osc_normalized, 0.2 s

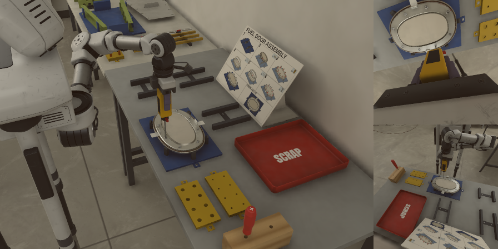R 553 31 1061, 0 0 -100, -4 -100 0, 42. Base. Camera 191 -951 1788, 33 71 -62, 91 -41 1

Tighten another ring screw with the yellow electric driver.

[0.000, 0.000, 0.000, 0.000, 0.000, 0.000, 0.42, 0.000, 0.000, 0.000]
